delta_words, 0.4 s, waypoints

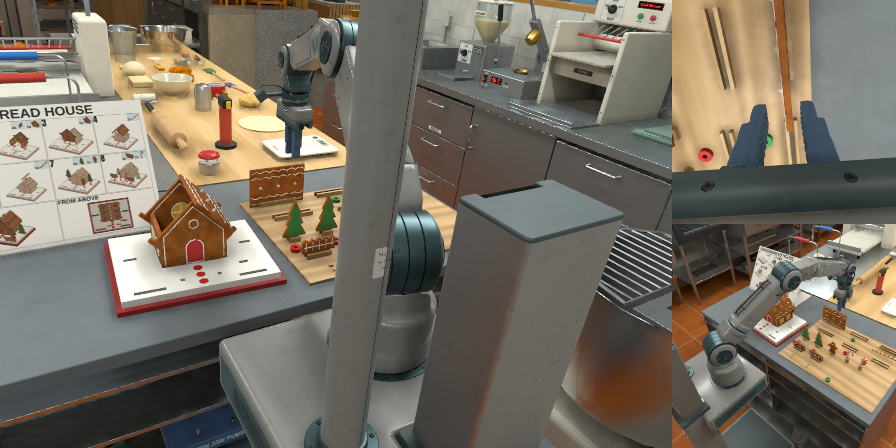R -75 453 1261, 0 100 0, -49 0 87, 26. Base. Camera 603, 4 46 89, 100 -8 0

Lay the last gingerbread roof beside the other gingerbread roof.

R right 1 down 3 away 4 tipaway 0 B500500500
